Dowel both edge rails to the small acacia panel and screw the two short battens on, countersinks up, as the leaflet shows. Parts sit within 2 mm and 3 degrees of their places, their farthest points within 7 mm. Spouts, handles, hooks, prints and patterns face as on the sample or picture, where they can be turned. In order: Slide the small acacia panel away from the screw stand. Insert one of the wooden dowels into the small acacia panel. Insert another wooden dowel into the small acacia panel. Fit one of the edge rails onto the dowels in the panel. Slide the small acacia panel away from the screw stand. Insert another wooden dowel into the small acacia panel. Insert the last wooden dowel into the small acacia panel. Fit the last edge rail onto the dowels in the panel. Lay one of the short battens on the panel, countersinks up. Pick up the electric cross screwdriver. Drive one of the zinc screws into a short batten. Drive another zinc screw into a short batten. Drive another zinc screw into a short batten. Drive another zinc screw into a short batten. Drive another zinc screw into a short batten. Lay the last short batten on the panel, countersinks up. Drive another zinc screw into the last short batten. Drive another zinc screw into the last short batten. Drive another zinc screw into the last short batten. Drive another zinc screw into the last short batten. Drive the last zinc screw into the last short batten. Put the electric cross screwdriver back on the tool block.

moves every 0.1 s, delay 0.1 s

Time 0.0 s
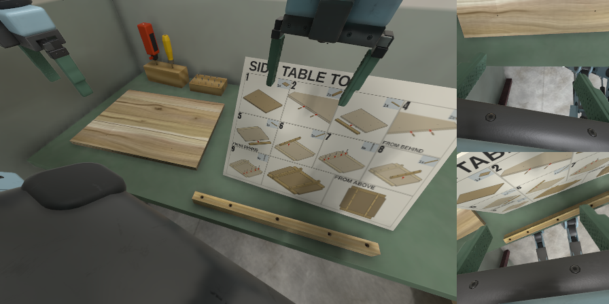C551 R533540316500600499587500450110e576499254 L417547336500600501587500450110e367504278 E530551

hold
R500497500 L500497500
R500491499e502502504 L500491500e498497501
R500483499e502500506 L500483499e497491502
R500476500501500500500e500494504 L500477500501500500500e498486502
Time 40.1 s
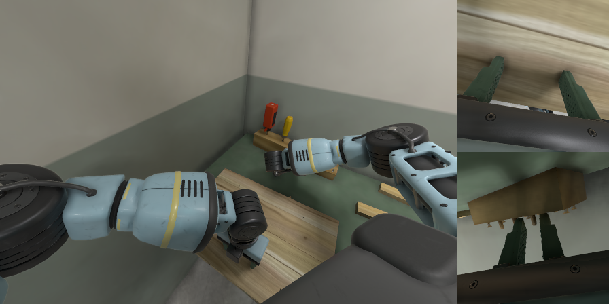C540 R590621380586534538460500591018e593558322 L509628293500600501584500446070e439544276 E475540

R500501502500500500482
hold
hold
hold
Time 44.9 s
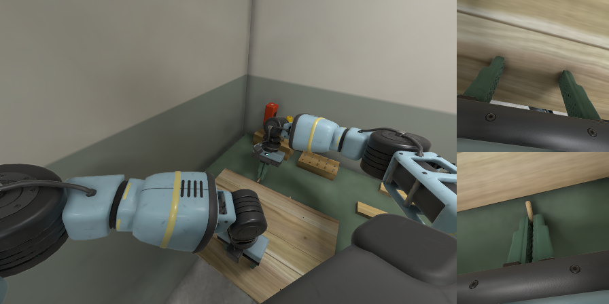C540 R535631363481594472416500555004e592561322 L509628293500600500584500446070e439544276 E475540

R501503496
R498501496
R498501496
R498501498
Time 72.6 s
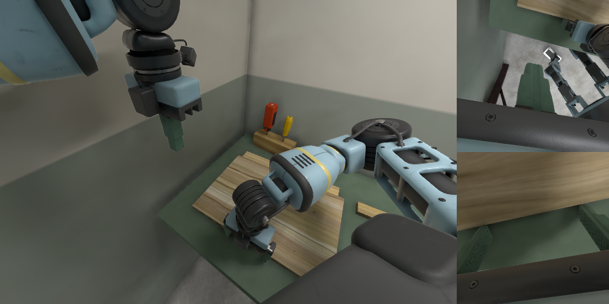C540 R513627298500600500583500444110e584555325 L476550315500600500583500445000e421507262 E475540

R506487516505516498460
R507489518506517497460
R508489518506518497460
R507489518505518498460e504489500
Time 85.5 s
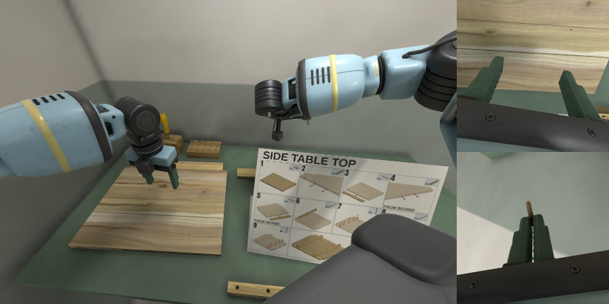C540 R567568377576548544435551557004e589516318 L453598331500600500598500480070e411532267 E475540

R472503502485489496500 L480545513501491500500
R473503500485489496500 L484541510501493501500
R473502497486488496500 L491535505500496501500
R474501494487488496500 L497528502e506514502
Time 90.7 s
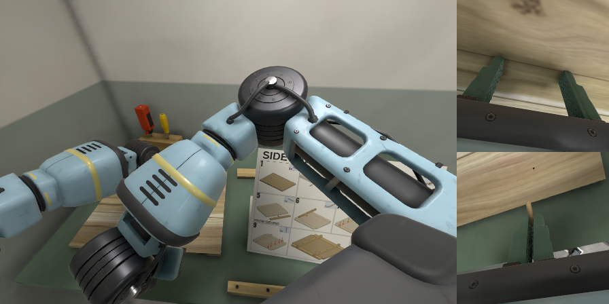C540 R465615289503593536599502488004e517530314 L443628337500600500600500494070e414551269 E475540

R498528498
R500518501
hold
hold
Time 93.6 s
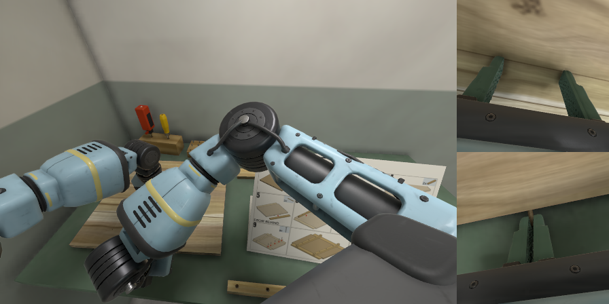C540 R456632293501594534600500495004e511542312 L443628338500600501600500494070e414551270 E475540

R500501518 L500513499499500500500
hold
hold
hold
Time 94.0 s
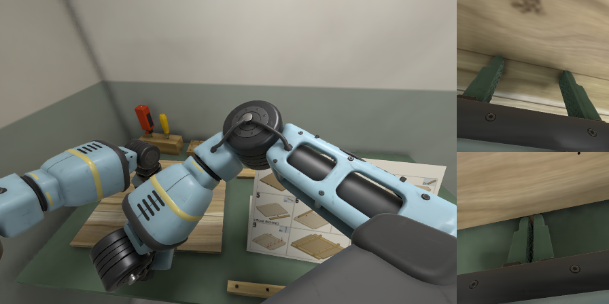C540 R456632295501595532600500496004e513542313 L443628339500600501600500494070e414551270 E475540

R500501507
R500501503502501500514
R500501502
hold
hold
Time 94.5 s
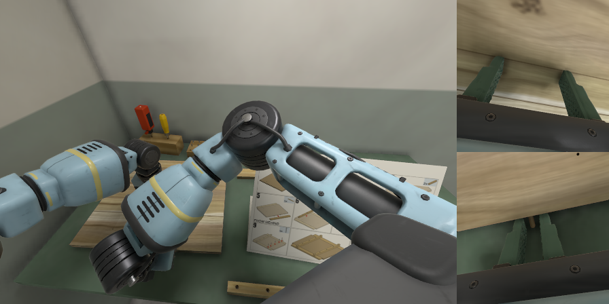C540 R456632295502594534600500495018e512542312 L443628338500600501600500494070e414551269 E475540

hold
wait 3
R499501500
hold
hold
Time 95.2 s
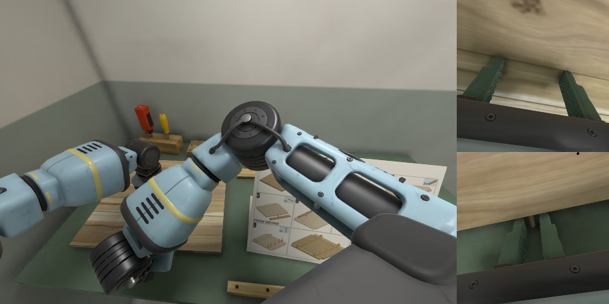C540 R456632295501594534600500495018e512542312 L443628338500600501600500494070e414551269 E475540

hold
R500484495 L500502497
R501468490499498499500 L500492497
R504466486497492498500 L500481498500501500500
R508473483494487497500 L500473500501502501500
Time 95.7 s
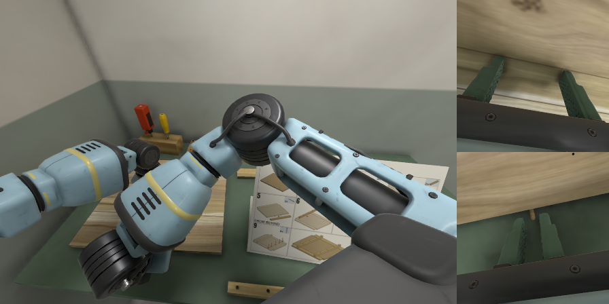C540 R456625292502594534600500496018e513537311 L443627337500600500600500494070e414550268 E475540

R510477483493485496500 L500471501502507502500e495479497
R510479485493485496500 L500470501504512503500e493478497
R510479484493485496500 L499470501505514504500e492478495
R510480484494485496500 L499471501506515504500e492480495
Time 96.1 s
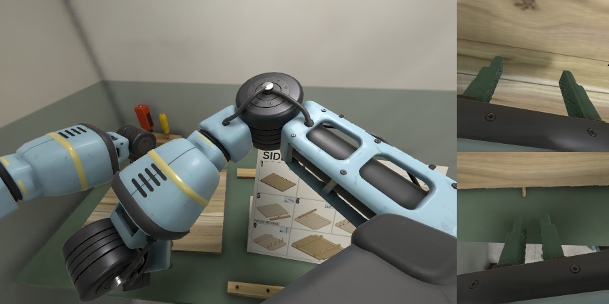C540 R460613285500597525598496518018e518530314 L443614337497600504599503484070e411542267 E475540

R509479484494485497500 L499470502506516504500e493481495
R510479484493484497500 L499471502505516505500e494482494
R510479484493484498500 L499471502505516505500e495481494
R510479484493485498500 L500471502505516506500e495480492
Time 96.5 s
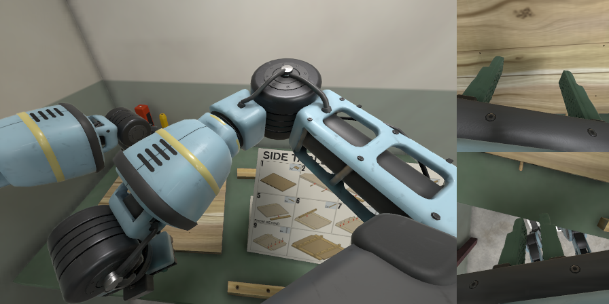C540 R464604278500599515591494541018e522526316 L443601338492599514592512462070e408533265 E475540

R509479484494485498500 L499470502505516506500e496481494
R509480484494485499500 L499470502505516506500e497483494
R509482486494486499500 L499471501504515507500e497482492
R507484489495488499500 L499470501504515508500
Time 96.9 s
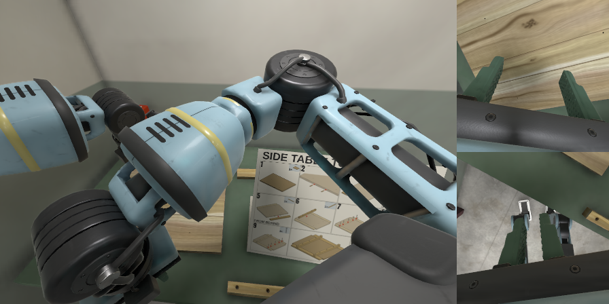C540 R468595271499600505579498561018e526524317 L442588339488596524578524442070e406525262 E475540

R504491493497493499500 L499470502504515508500
L499470502505515508500
L499471502504515508500
L499471502504515509500
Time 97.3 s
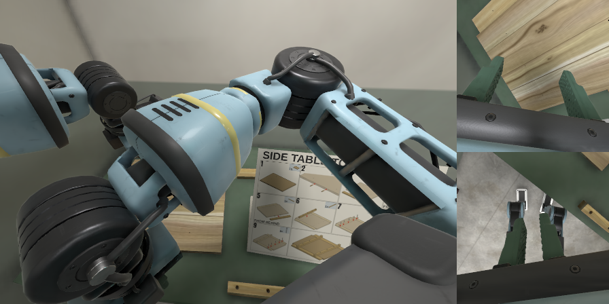C540 R470590268500600500571500570018e528523318 L442574339483592534559537428070e405517259 E475540

L500470502504515509500e501482492
L499469502503514510500
L499469501503514510500
R500500500 L500471501503514510500
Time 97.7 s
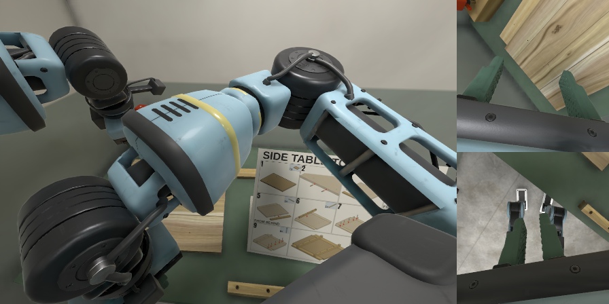C540 R470590268500600500571500570018e528523318 L441561340479588543536548420070e405510255 E475540

L499473502503513509500
L500478502503510507500
L500487501502506504500
hold
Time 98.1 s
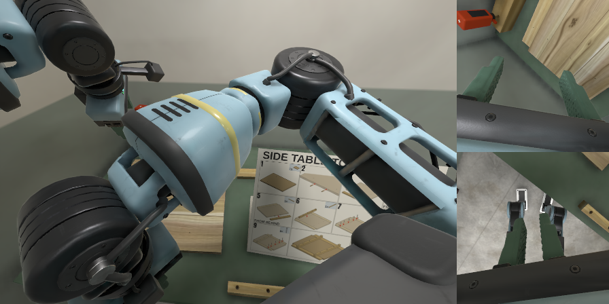C540 R470590268500600500572500570018e528523318 L441549341477582552513555418070e405505253 E475540

hold
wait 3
R501500499
hold
hold
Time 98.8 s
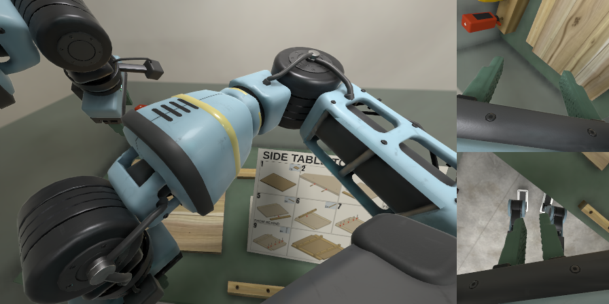C540 R470590268500600500572500570018e528523318 L441548341477582553511556418070e405505252 E475540

hold
B500499499
B500495497
B500490493
B500484489
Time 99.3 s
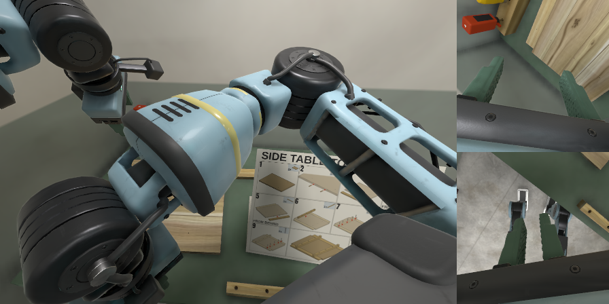C540 R471590268500600500572500570018e528523318 L441548341477582553511556418070e405505252 E475540

B500479485
B499475482
B499471480
B499468478
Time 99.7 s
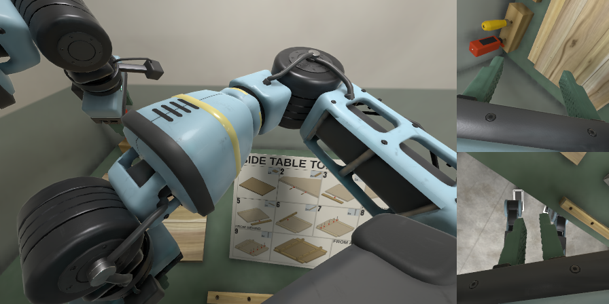C540 R471590268500600500572500570018e526523317 L441548341477582553511556418070e403505251 E475540

B499466476
B499465475
B499464475
B499465475
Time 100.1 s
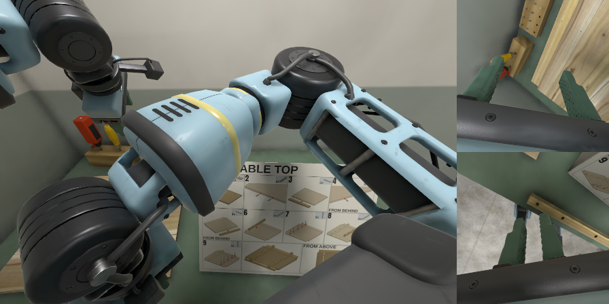C540 R471590268500600500572500570018e525523317 L441548341477582553511556418070e402505250 E475540

B499466475
B499467476
B500469478
B500473481
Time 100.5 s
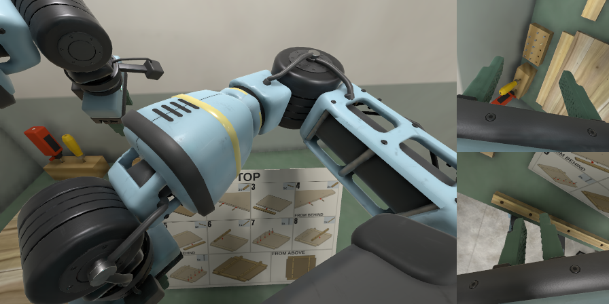C540 R471590268500600500572500570018e525523317 L441548341477582553511556418070e403505250 E475540

B500478484
B499482487
B499487491
B500492495
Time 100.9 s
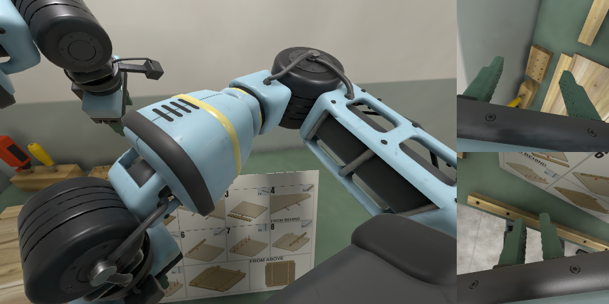C540 R470590268500600500572500570018e527523317 L441548341477582553511556418070e404505251 E475540

hold
R498500500500500500500
R499500500
hold
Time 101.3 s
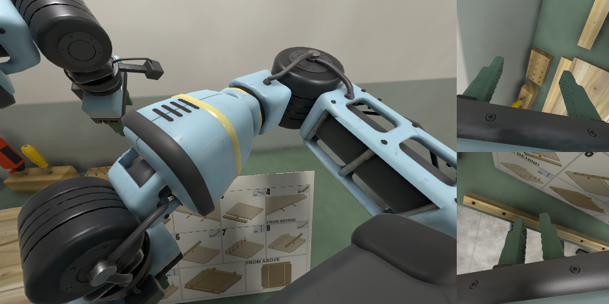C540 R471590268500600500572500570018e528523318 L441548341477582553511556418070e405505252 E475540

hold
hold
hold
hold
E509499
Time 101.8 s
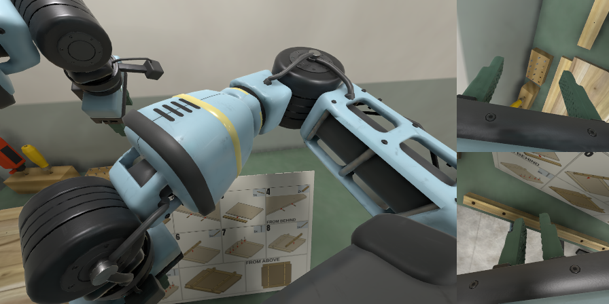C540 R471590268500600500572500570018e528523318 L441548341477582553511556418070e405505252 E475540

E534499
E568500
E600500
E619500
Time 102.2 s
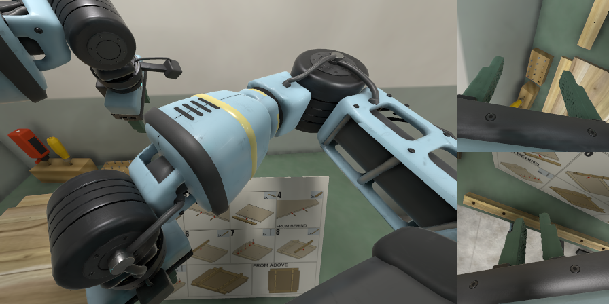C540 R475590271500600500579500561018e538523314 L455548347483582555501556417070e408505263 E482540

E622500
E608500
E579500
hold
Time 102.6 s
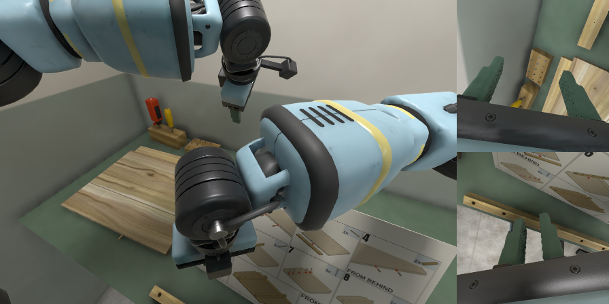C540 R498590278500600500599500514018e574523284 L518548354512582556460556427070e436505304 E511540

hold
hold
hold
hold
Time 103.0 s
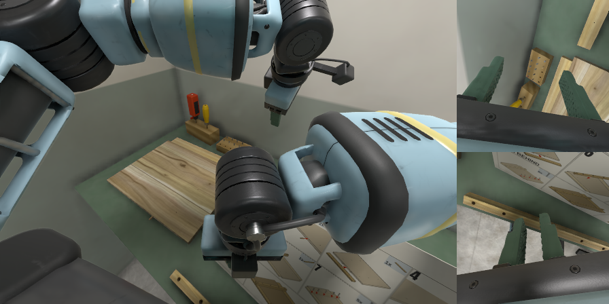C540 R506590277500600500600500499018e582523272 L537548350521582554450556434070e448505313 E520540

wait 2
L496510507504504503460
L492520515508509505460
L489526520509512507460
L488527521510512507468
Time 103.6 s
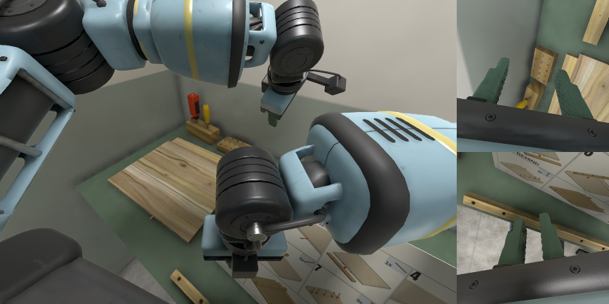C540 R506590277500600500600500499018e582523272 L535552353521579557443558441050e446507314 E520540

L488528520511512507500
L489528520511512508500e489510505
L489528520511512508500e491508504
L489528520511512509500e490512505
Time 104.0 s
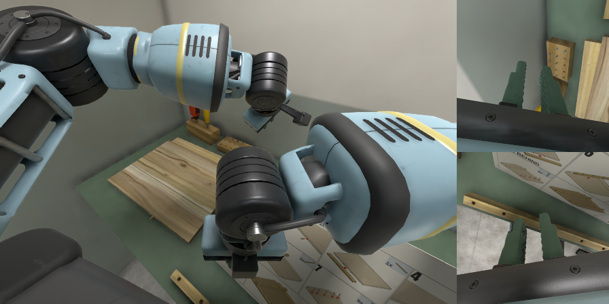C540 R506590277500600500600500499018e582523272 L530564362524572565428558463018e441512317 E520540

L488527521511511509500e491513505
L488528521511510509500
L488527520511510509500
L489527520511510509500
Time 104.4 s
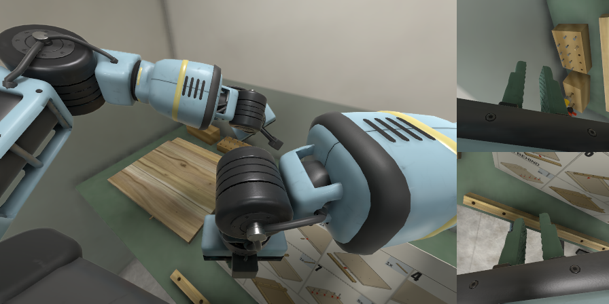C540 R506590277500600500600500499018e582523272 L525576371527564572416552486018e438518319 E520540

L489527520512510510500
L488527520512509510500
Re500500500 L488527520512509510500e495524505
L488527520512509510500e494526505
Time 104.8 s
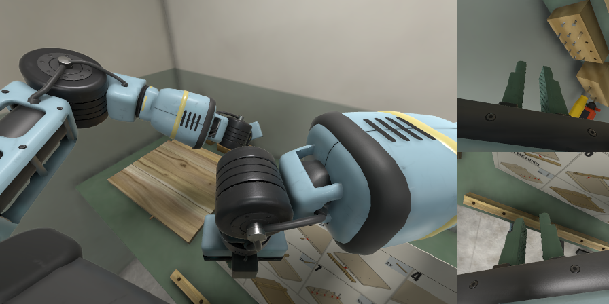C540 R506590277500600500600500499018e582523272 L520589380529555579408539507018e436525322 E520540

L488528521512508511500e495527504
L489527520512507511500e496532504
L489527519512507511500e493533502
L488526519512507511500e494533501
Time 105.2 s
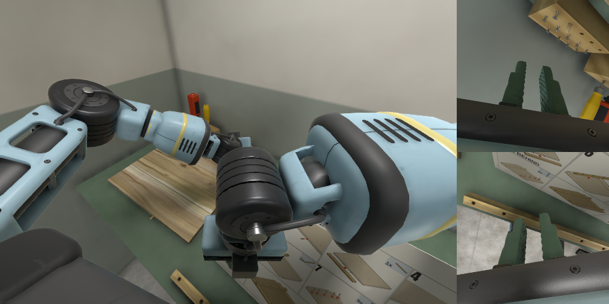C540 R506590277500600500600500499018e582523272 L515601389531545584405521524018e434538324 E520540

L489523518511507510500e497527500
L491522514509506508500e501521500
L495510509506503504500
hold
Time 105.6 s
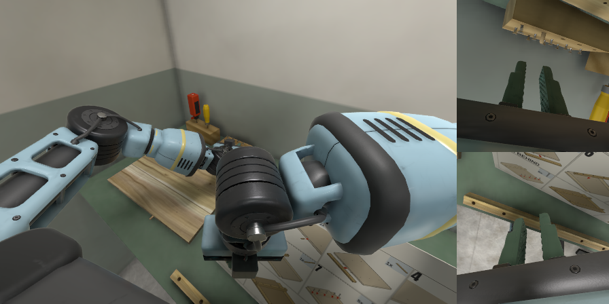C540 R506590277500600500600500499018e582523272 L511611397534535587407502536018e432549324 E520540

hold
hold
L503509507
L506518512500499500500
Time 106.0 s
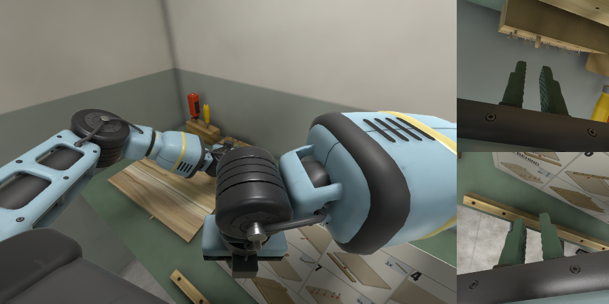C540 R506590277500600500600500499018e582523272 L511612398534534588407500536018e433550324 E520540

L505520509
L501514503
L499507500
L500502500
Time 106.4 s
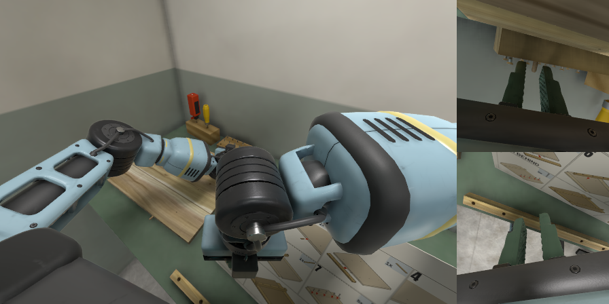C540 R506590277500600500600500499018e582523272 L512620401533534588407500536018e437556323 E520540

hold
L500500500500500501482
L500500500
L500500500500500500500
hold
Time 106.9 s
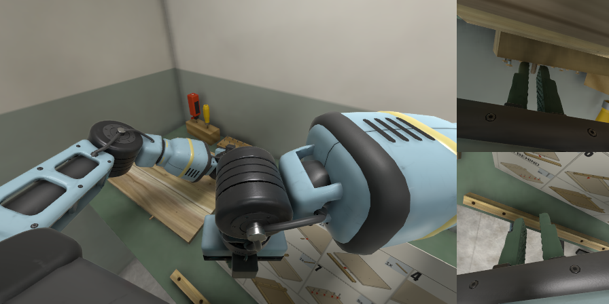C540 R506590277500600500600500499018e582523272 L512620401533534588407499536005e438557323 E520540

hold
hold
hold
L500491500
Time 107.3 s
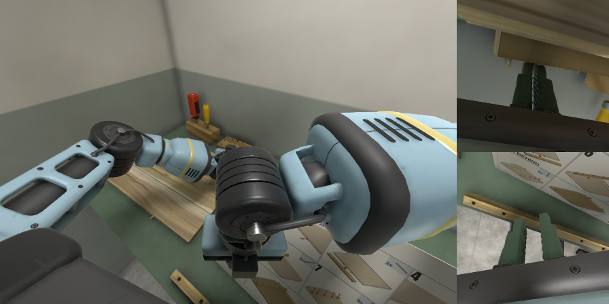C540 R506590277500600500600500499018e582523272 L512620401533534588407500536004e438557323 E520540

L500482499
L498474497498499498500
L495474492496498496500
L490482484493497493500
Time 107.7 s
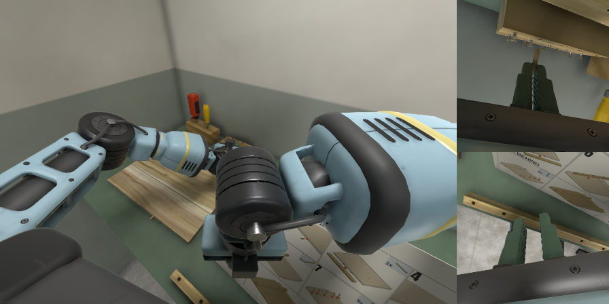C540 R506590277500600500600500499018e582523272 L511612400533535588406502535004e435552324 E520540

L486494476490496489500e474489498
L483499473489495487500e473493497
L483500472489494488500
L483500472489494488500
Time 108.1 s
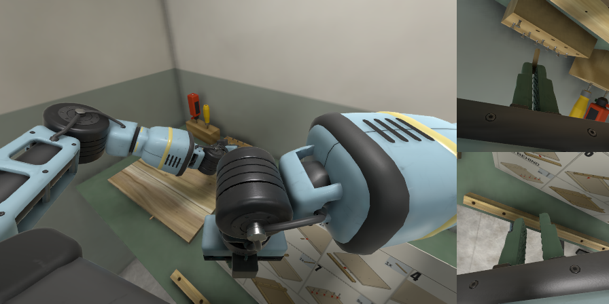C540 R506590277500600500600500499018e582523272 L505609390534543584406522527004e424547323 E520540

L484500472489494488500
L483501472488494488500
L483500472488493488500
L483499472489493488500
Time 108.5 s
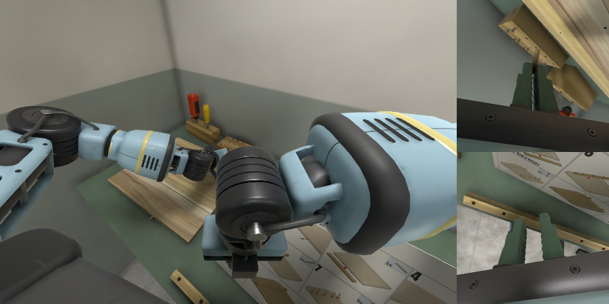C540 R506590277500600500600500499018e582523272 L497608377535551579410542512004e412547320 E520540

L484500471489493489500e478499491
L483500472488492489500
L483500472488492489500
L483500472488492490500
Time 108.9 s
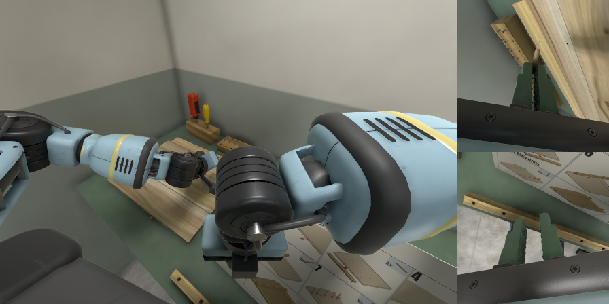C540 R506590277500600500600500499018e582523272 L490608365535558573419558493004e401546316 E520540

L483500472488491490500
L484499472489491490500
L484500471489491491500
L483500471488491491500e479499485
